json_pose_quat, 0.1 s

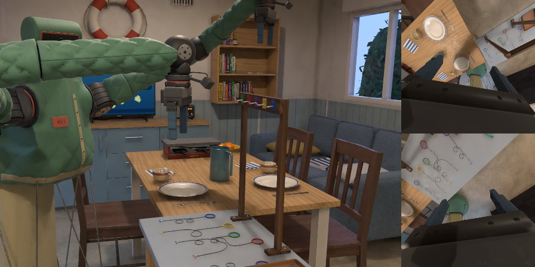R 790 -227 1151, 0 0 -100, 26 -97 0, 97. L 815 401 1427, 0 0 -100, 0 -100 0, 110. Camera 1319 -1124 1322, -45 88 -17, 89 46 1
{"right": {"position": [0.790, -0.227, 1.151], "rotation": [0.001, 0.991, 0.130, -0.001], "gripper": 0.097}, "left": {"position": [0.815, 0.401, 1.427], "rotation": [0.000, -1.000, -0.001, 0.001], "gripper": 0.110}}

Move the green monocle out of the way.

{"right": {"position": [0.798, -0.194, 1.106], "rotation": [0.001, 0.987, 0.161, -0.001], "gripper": 0.091}}
